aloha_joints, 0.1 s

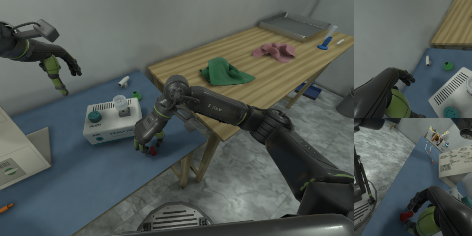R joints 60 17 -64 106 -93 81 145, 334 58 44, 0 0 -100, -43 90 0, 23, tips 15 27 124, 24 64 126, 6 66 125, -10 40 66, -21 39 60. L joints 85 63 -59 113 71 -90 44, 486 287 216, 0 0 -100, -100 1 0, 75, tips 15 -1 125, 24 -92 126, 6 -92 125, -10 -40 66, -21 -39 60. Torso joints 329. Base. Camera 98 -5 491, 62 -5 -78, -8 -100 0
[1.482, 1.099, -1.024, 1.972, 1.234, -1.570, 0.773, 0.79, 0.015, -0.001, 0.125, 0.024, -0.092, 0.126, 0.006, -0.092, 0.125, -0.010, -0.040, 0.066, -0.021, -0.039, 0.060, 1.052, 0.304, -1.123, 1.847, -1.617, 1.416, 2.523, 0.24, 0.015, 0.027, 0.124, 0.024, 0.064, 0.126, 0.006, 0.066, 0.125, -0.010, 0.040, 0.066, -0.021, 0.039, 0.060, 0.329, 0.000, 0.000, 0.000]

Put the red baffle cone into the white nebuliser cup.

[1.482, 1.099, -1.024, 1.972, 1.234, -1.570, 0.772, 0.79, 0.015, -0.002, 0.125, 0.024, -0.092, 0.126, 0.006, -0.092, 0.125, -0.010, -0.040, 0.066, -0.021, -0.039, 0.059, 1.049, 0.304, -1.126, 1.846, -1.620, 1.413, 2.520, 0.15, 0.015, 0.031, 0.124, 0.024, 0.058, 0.126, 0.006, 0.061, 0.125, -0.010, 0.040, 0.066, -0.021, 0.039, 0.060, 0.329, 0.000, 0.000, 0.000]
